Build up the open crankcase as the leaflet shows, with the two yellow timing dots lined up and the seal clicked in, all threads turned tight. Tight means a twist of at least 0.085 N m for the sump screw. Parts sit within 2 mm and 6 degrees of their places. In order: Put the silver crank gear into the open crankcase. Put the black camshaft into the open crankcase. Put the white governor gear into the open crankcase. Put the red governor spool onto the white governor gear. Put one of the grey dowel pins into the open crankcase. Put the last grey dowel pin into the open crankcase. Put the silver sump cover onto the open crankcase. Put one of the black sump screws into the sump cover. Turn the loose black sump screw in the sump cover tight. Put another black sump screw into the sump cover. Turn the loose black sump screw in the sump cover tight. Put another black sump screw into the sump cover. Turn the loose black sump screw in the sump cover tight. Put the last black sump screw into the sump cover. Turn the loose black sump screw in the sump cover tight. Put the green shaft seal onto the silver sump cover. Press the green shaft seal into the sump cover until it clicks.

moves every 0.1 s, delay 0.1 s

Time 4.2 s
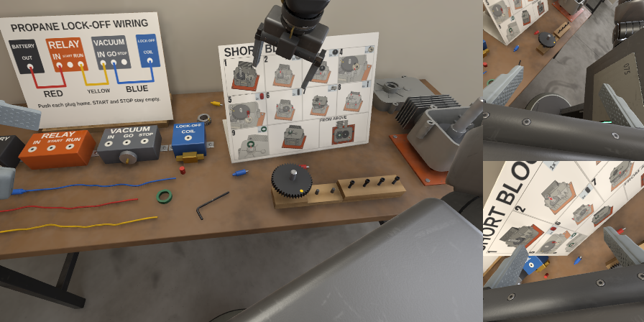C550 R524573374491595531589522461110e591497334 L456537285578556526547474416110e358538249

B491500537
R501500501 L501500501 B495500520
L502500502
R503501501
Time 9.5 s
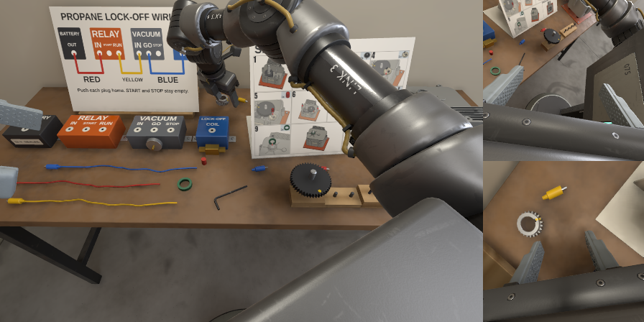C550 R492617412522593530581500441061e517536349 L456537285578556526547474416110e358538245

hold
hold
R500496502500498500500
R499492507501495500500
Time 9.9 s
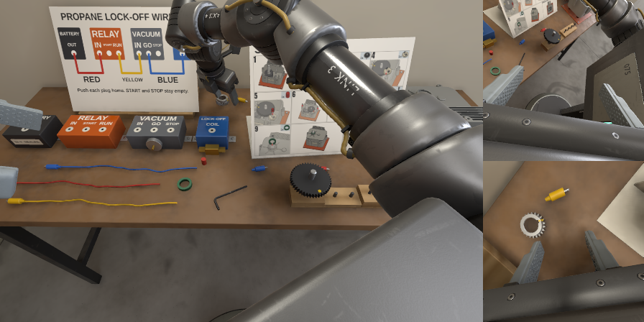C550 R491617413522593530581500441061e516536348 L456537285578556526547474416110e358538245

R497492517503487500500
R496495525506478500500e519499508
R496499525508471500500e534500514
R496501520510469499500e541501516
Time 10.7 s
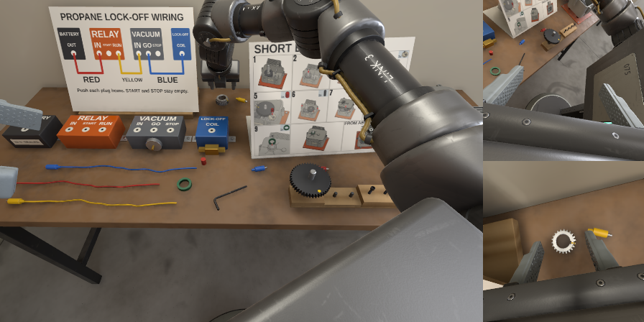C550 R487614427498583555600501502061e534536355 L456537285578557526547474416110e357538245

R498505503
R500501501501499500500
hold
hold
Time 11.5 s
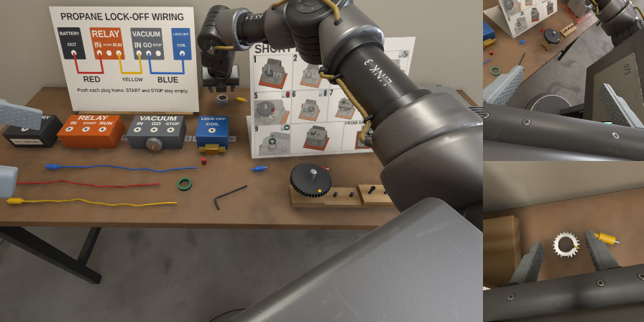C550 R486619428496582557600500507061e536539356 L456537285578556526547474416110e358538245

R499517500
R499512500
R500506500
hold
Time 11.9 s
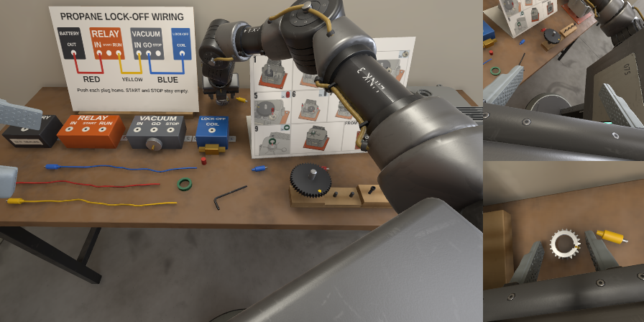C550 R486625428496582557600500507061e534544356 L456537285578557526547474416110e358538245

hold
hold
R500500500500500501460
R500500500500500501460
R500500500500500500460
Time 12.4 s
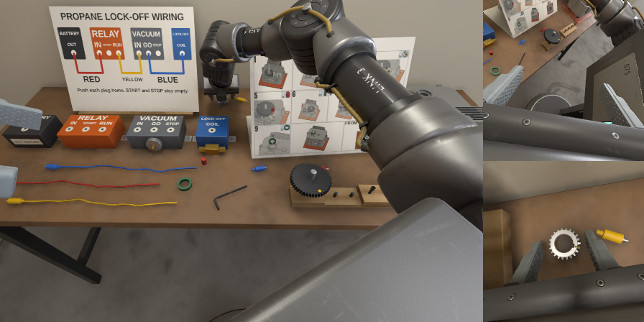C550 R486626428496582557600500507061e535544356 L456537285578556526547474416110e358538245

R500500500500500500460
R500500499500500500460
R500500499500500500490
R500496500500500500490
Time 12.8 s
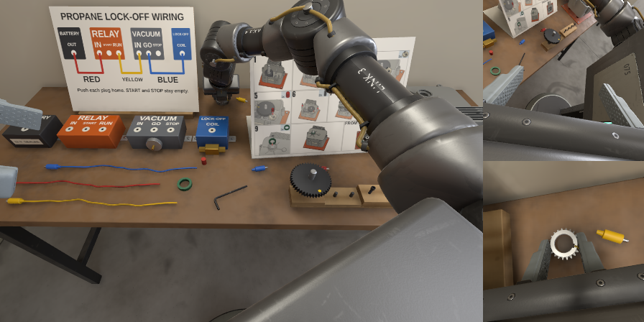C550 R486626428496582557600500507038e535544356 L456537285578556526547474416110e358538245

R500490500500500500490
R500479500
R501467501500501500500
R501456503500502500500
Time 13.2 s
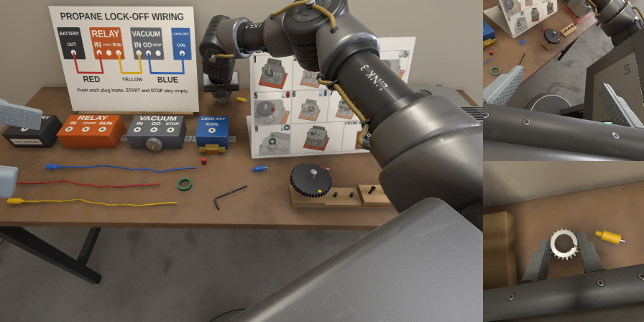C550 R486622428496582557600500507038e536541356 L456537285578556526547474416110e358538245

R502448505500503500500
R502444508500504500500
R502443511
R499443506501494499500
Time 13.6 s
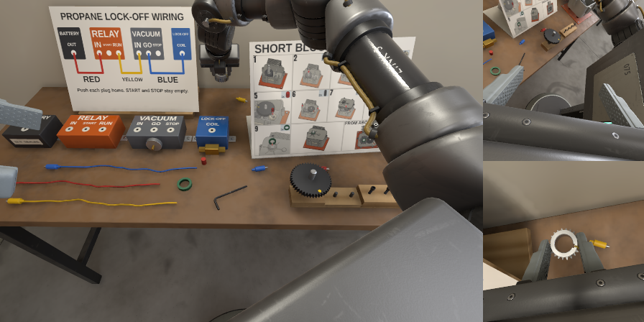C550 R487601430498582557600501503038e535530354 L456537285578556526547474416110e357538245

R495444497501480500500
R494445488500470500500
R495445483500464500500
R496446482500464501500
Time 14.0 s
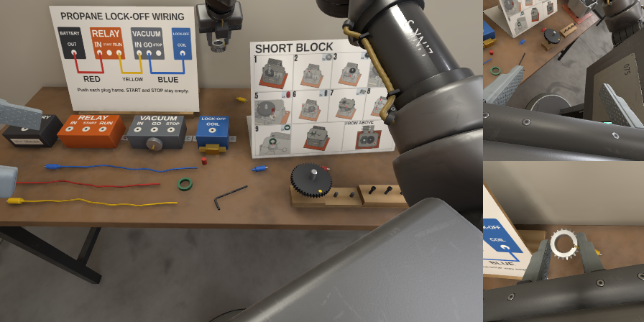C550 R485576430484582555596500527038e542516351 L456537285578556526547474416110e358538245

R497445485500469501500
R498451488500475500500
R498459489500480500500
R499473491500485500500
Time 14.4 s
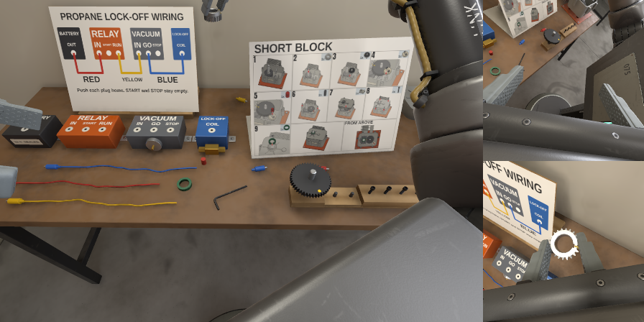C550 R484554423461582542574500568038e551506347 L456537285578556526547474416110e357538245

R500488494500490500500
R500497497500494500500
R500500499
hold
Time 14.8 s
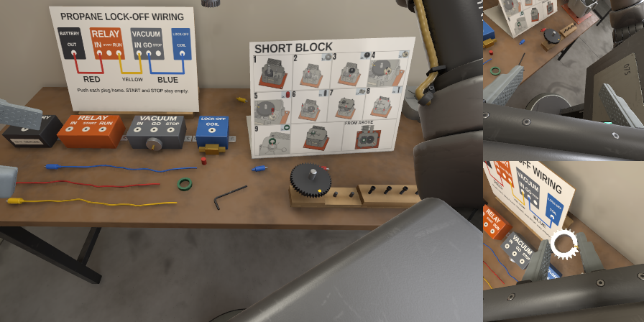C550 R483547420454582535561500579038e551502345 L456537285578557526547474416110e357538245

hold
hold
B500500498
B500500491
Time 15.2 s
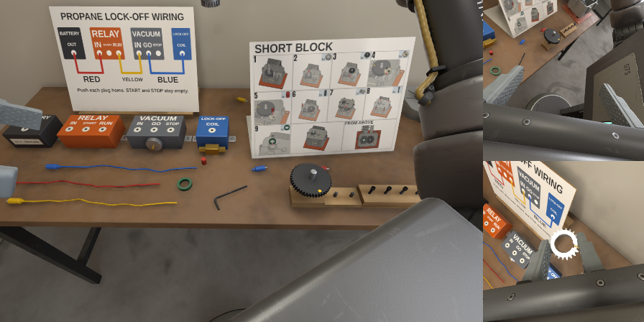C550 R483547420454582535561500579038e552502345 L456537285578556526547474416110e358538245

B500500481
B500500471
R503500500 B500500462
R503500500 B500500453
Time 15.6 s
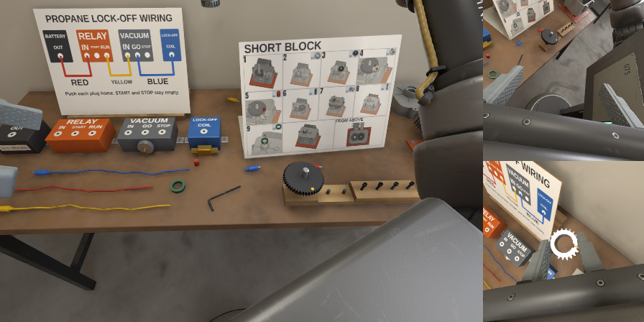C550 R483547420455582535561500579038e552502345 L456537285578556526547474416110e358538245

R502499500 L502500500 B500500445
B500500438
R502499500 L501500500 B500500433
B500500429
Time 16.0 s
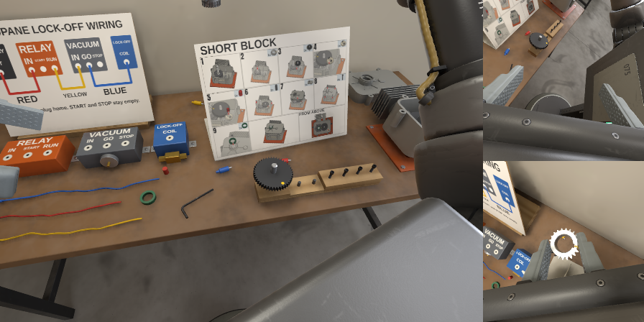C550 R484547420454582535561500579038e552502345 L457537285578556526547474416110e358538245

B500500423
L501499500 B500500421
B500500421
B500500422
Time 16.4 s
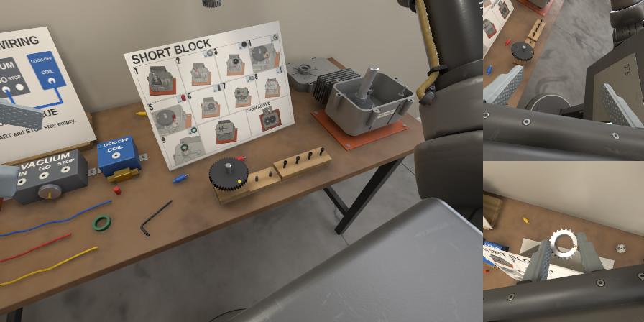C550 R484547421454582535561500579038e552502345 L457537285578556526547474416110e358538245

R500499499500501500500 B500500421
B500500423
B501500428
L500500499 B501500432
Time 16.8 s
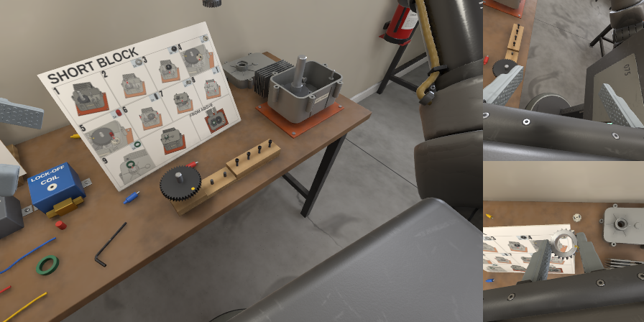C550 R484547421455582535562500579038e552502345 L457537285578557526547474416110e358538245

R499499499 B500500438
B500500445
R499498498 B500500452
R499499499 B500500462
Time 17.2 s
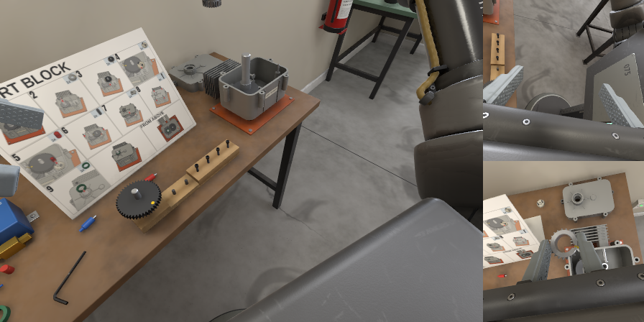C550 R484547421455582535562500579038e552502345 L457537285578557526547474416110e358538245

L499500499 B500500470
R498500499 B500500480
B500500490
R498499499501499500500 L499500499
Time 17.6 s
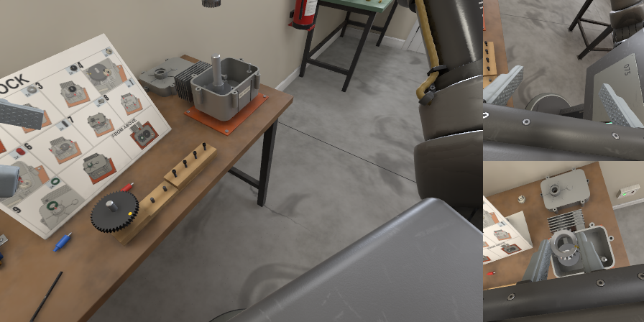C550 R484547420454582535562500579038e552502345 L456537285578557526547474416110e357538245

hold
R499499499500500500500 L499500499
hold
hold
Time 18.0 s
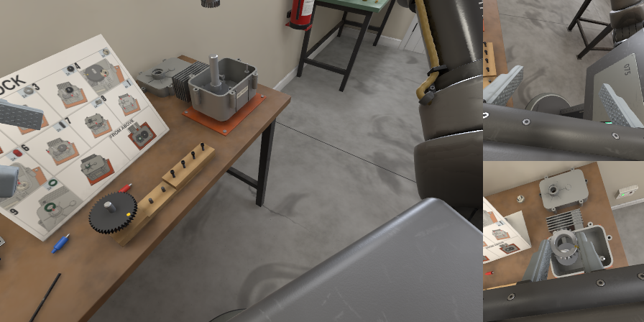C550 R483547420454582536561500579038e552502345 L456537285578556526547474416110e358538245

hold
R500498499500498500500
R500498497500496500500
R500508495500491500500
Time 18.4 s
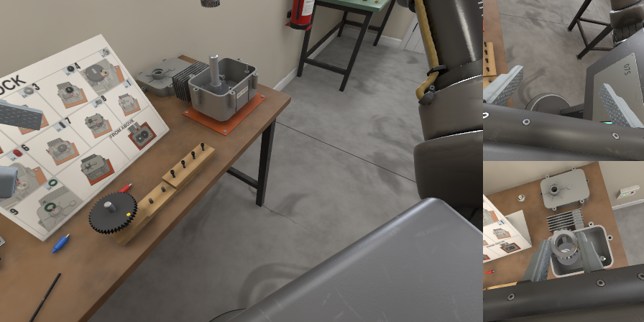C550 R483546420454582534560500580038e552502345 L456537285578556526547474416110e358538245

R499521493500486500500
R499534491500481500500
R500541488500477500500
R500539488500477500500
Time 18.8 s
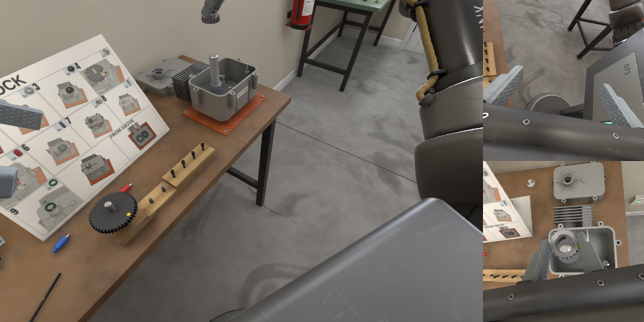C550 R483557417447582523539500592038e556507348 L456537285578556526547474416110e357538245

R500532489500480500500
R500523492500488500500
R500514496500495500500
R500507499
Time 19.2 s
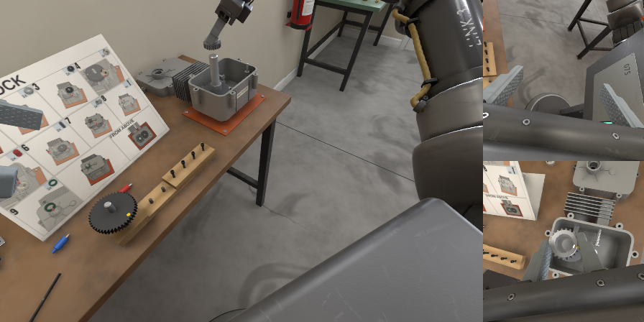C550 R483570413444582510517500599038e559514351 L456537285578556526547474416110e358538245

hold
hold
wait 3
R501498500
hold
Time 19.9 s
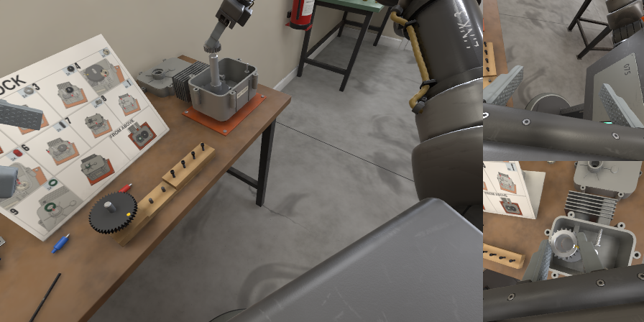C550 R483571413444582509516500599038e559515352 L456537285578556526547474416110e358538245

hold
hold
R499504501
R499510502500501500500
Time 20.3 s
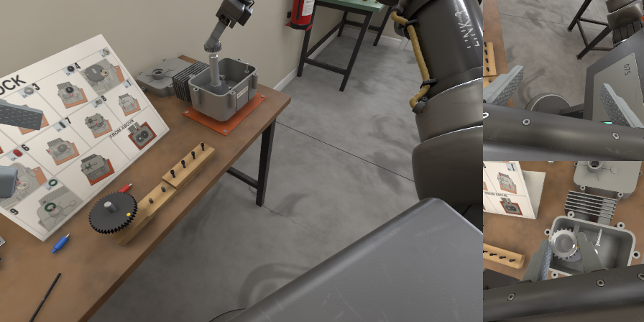C550 R483571413444582509516500599038e559515352 L456537285578556526547474416110e357538245

R499513501
R500513500
R500512500
R500514500
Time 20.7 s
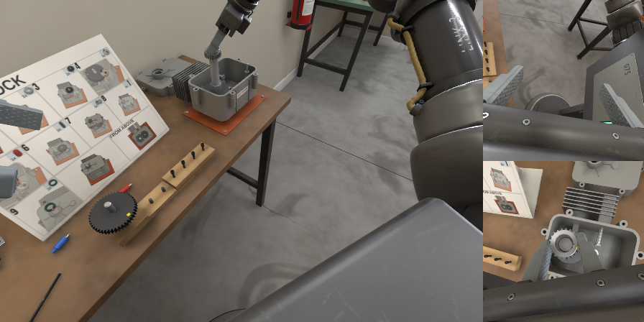C550 R482577413444582510517500599038e560518353 L456537285578557526547474416110e357538245

R500521499
R500529500
R500532500
R500531499
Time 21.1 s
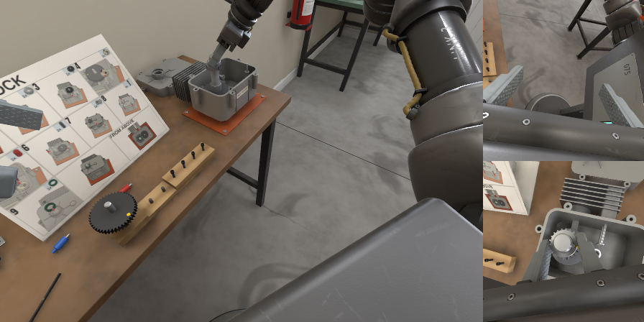C550 R482587414444582510517500599038e561523354 L456537285578557526547474416110e357538245

R500523499500501501500
R500516499
R500510500
R500508500
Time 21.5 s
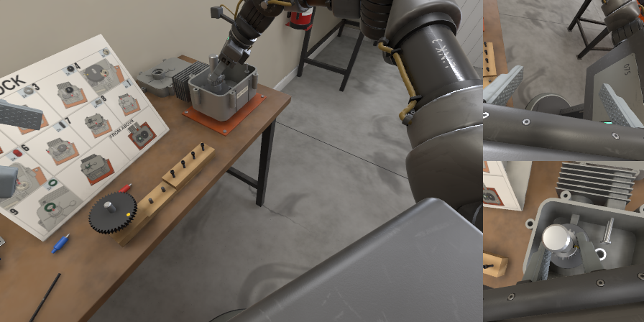C550 R482597413443582510518500598038e562529356 L456537285578557526547474416110e357538245

hold
R500501499
hold
hold
R500502500500499499511
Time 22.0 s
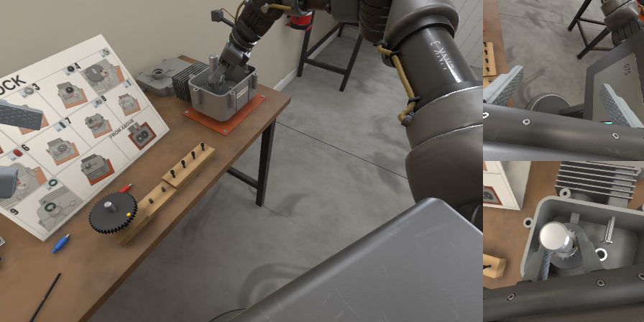C550 R482598414443582510518500598038e562530357 L456537285578557526547474416110e357538245

hold
hold
hold
R500495500
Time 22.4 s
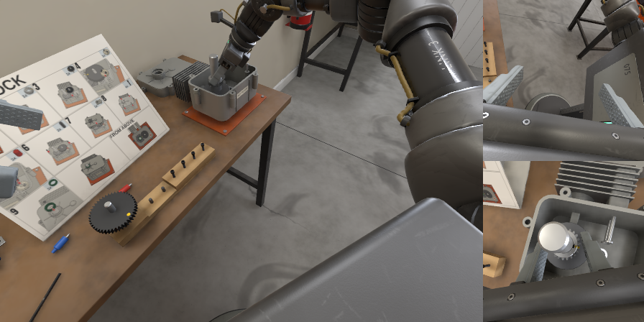C550 R482599414444582510517500599049e562530356 L456537285578556526547474416110e358538245

R500488499
R500477499
R500465500
R500458500501500500485
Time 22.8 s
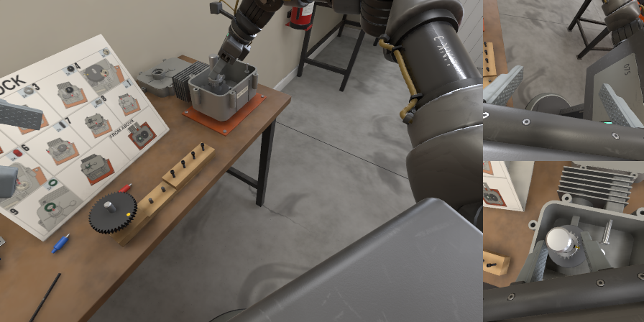C550 R482592413444582510517500599049e562528356 L456537285578557526547474416110e357538245

R500459498501500498500
R497467491505499492500
R493478480513496483500
R488490467518492476500
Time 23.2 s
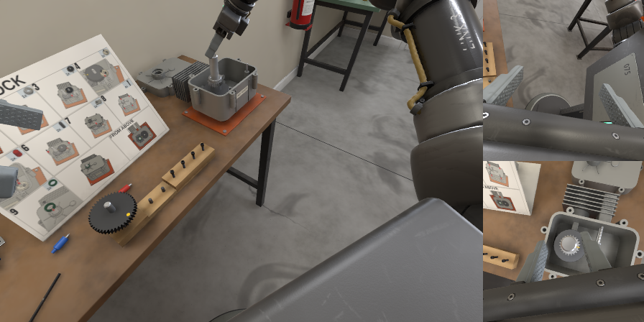C550 R481576411450585514515492599049e559516352 L456537285578557526547474416110e357538245

R484502456520488472500
R481516450517485476500e466480486
R479528448510482485500
R478535448504480492500
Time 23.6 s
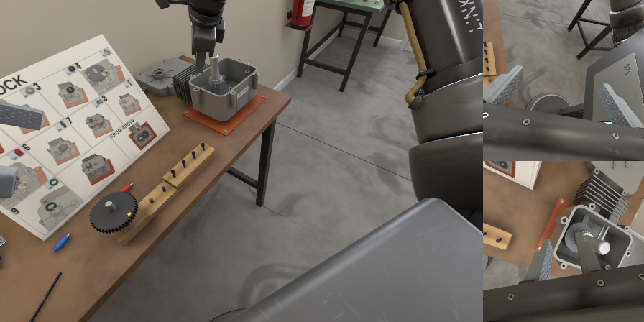C550 R474579392477592532489465593034e547503346 L456537285578556526547474416110e358538246

R477535447502479495500
R477530449501480496500
R479526454501483497500
R485522467501487498500
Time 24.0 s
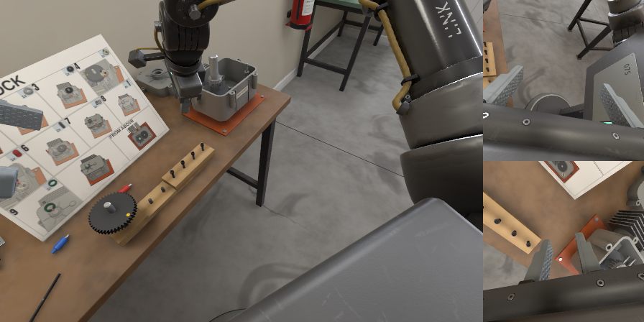C550 R464593370476593528459464584034e539505345 L456537285578557526547474416110e357538245

R492518482500492499500
R498512493
R500506498
hold
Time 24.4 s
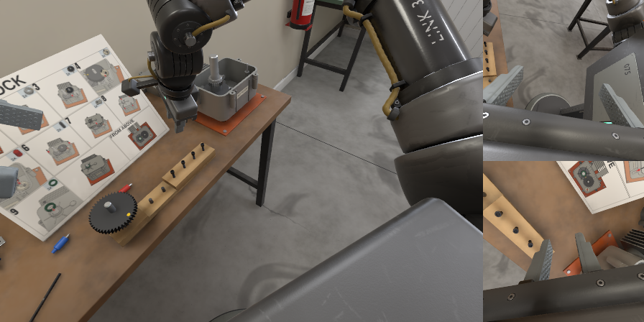C550 R461600363474593526451464579034e534508346 L456537285578557526547474416110e357538245

hold
hold
R500498501 L500498500
R500492501e499490499 L500492500e500493500
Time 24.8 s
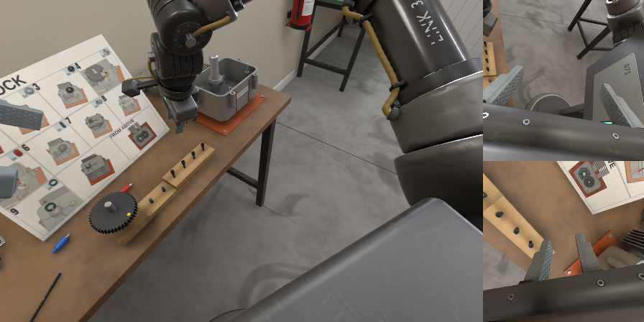C550 R461600363474593526451464579034e535509346 L456537285578556526547474416110e358538245

R500484500e499482499 L500485500e500484500
R500477499e500477499 L501478499e500478500
R501473499e501476499 L501473499e501475500
R501474500e501476499 L501474500e501475501
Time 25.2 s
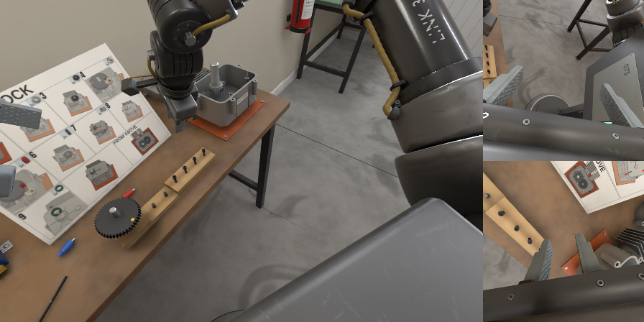C550 R461599363474593526451464580034e535509345 L456536285578556526547474416110e358539245

R500478500e500478500 L500478500e500478500
R500479500e500479500 L500479501e500479500
R500479500e500479500 L499479500e500479500
R500478500e500479500 L500478500e500479500
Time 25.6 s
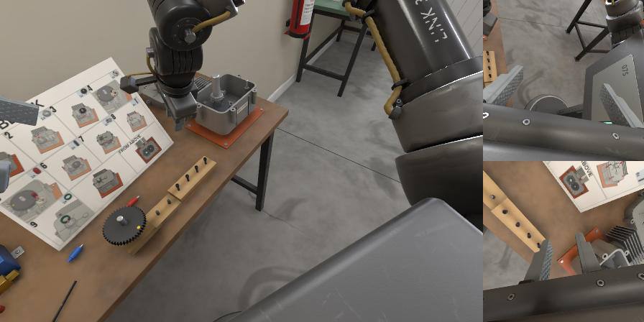C550 R461598363474593526451464580034e535508345 L456536285578557526547474416110e358538245

R500481500e499481500 L501481500e500480500
R500486500e498484501 L501486500e499484500
Re499491502 L500494500
hold
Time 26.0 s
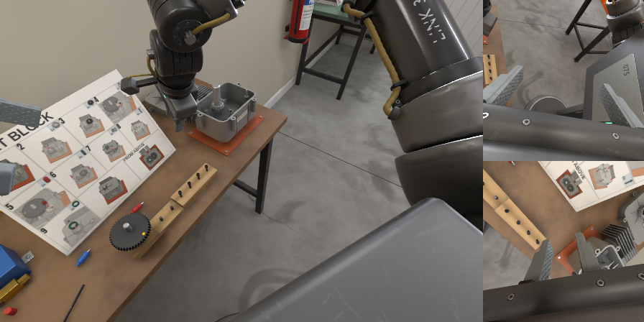C550 R461599363474593526451464580034e534509345 L456537285578557526547474416110e358538246

hold
hold
hold
R499495496500499500500
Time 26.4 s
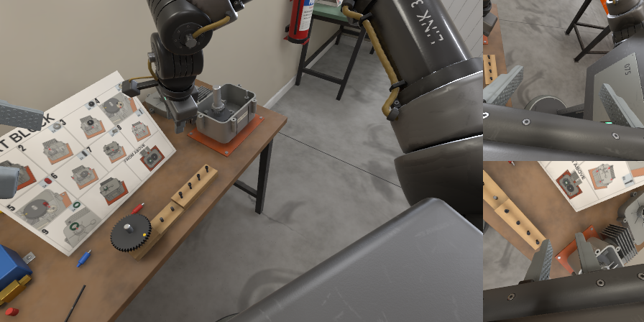C550 R461600363474593526451464580034e534508346 L456538285578556526547474416110e358538245

R496492490500498500500
R490496478500496500500
R484503464499494500500
R479511453498492500500
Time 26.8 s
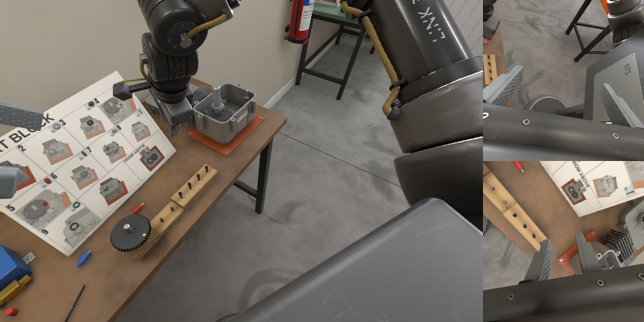C550 R458598356473593525448464577034e533507344 L456538285578557526547474416110e357538245

R476516446498491500500
R475519444497491500500
R476521443494490499500
R476523441485489498500e472520495
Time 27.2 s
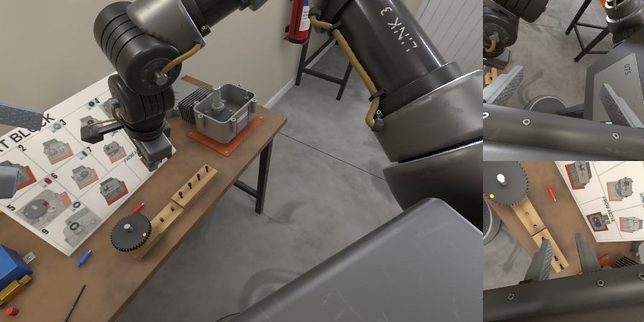C550 R447605333470594517438468571034e520509341 L456538285578557526547474416110e358538245

R478523444478489496500
R483521454476489496500
R488520465478491497500
R494517479485495498500
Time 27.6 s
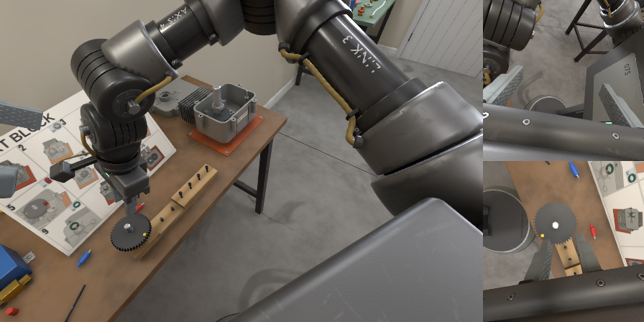C550 R439615311476596484425492566034e510520340 L456537285578556526547474416110e358538245

R498513491493498499500
R499507496497499500500
hold
hold
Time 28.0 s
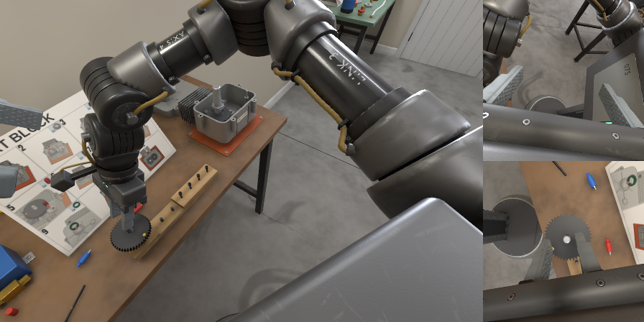C550 R437620307478594473423500564034e508528342 L456537285578557526547474416110e358538245

hold
hold
hold
R500500501
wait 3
R499508499
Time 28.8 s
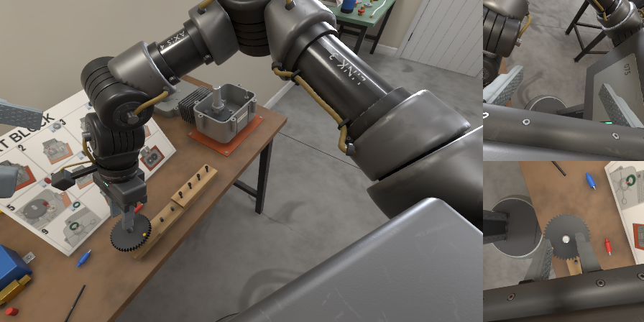C550 R437620307477594473423500564034e508528342 L456537285578556526547474416110e358538245

R498515499499501500500
R499519499
R500521500
R500519500
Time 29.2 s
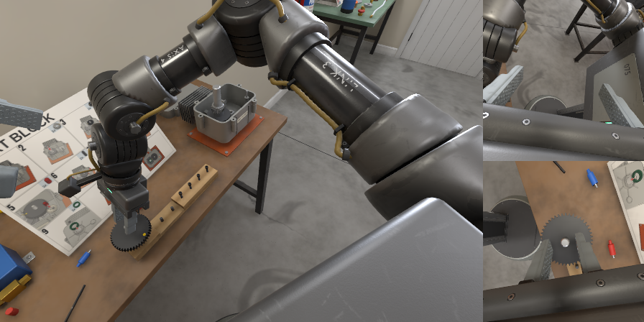C550 R437626307477593472424501565034e507533342 L456537285578556526547474416110e358538245

R500515500
R500508500
hold
hold
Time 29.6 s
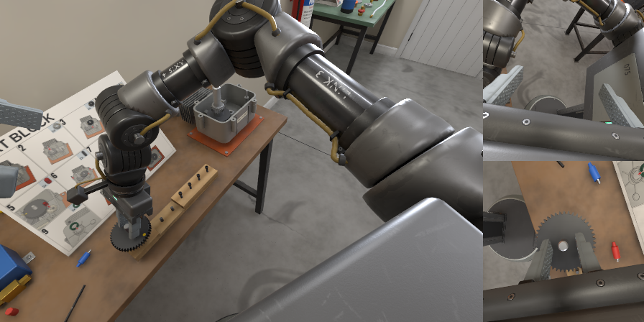C550 R437632307477593473424501565034e506537343 L456537285578556526547474416110e358538245

hold
R501500500500500501466
hold
R500500500
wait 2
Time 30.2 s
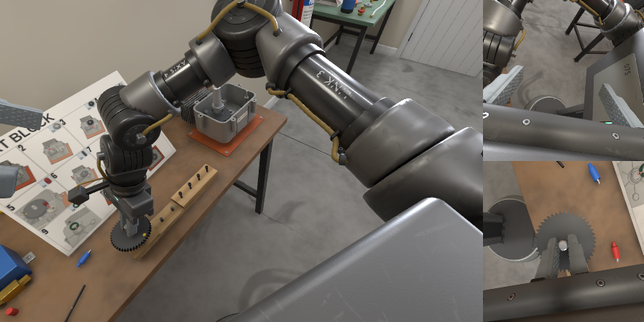C550 R437632307476593472424500565013e506538343 L456537285578557526547474416110e358538245

hold
R500496500
R500489500
R501481501
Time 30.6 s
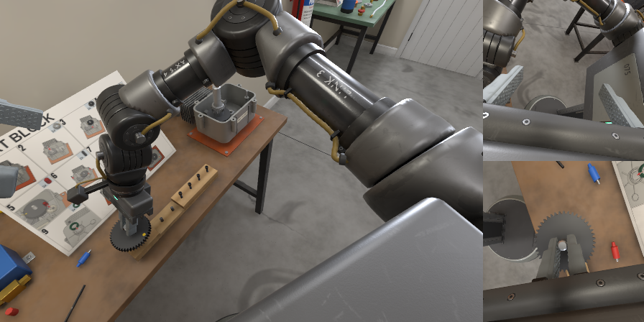C550 R437631307477593473424500565013e506537343 L456537285578556526547474416110e358538245

R503475503500501500500
R508472512500506500500
R516475524500512500500
R523478536500516500500
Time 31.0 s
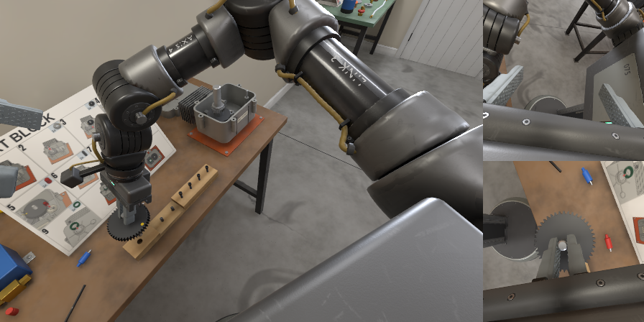C550 R439620311475593474428500569013e511531344 L456537285578556526547474416110e358538246

R526480543500519500500e540485514
R528482546500521500500e543486513
R527483547500521500500
R526482547500521500500
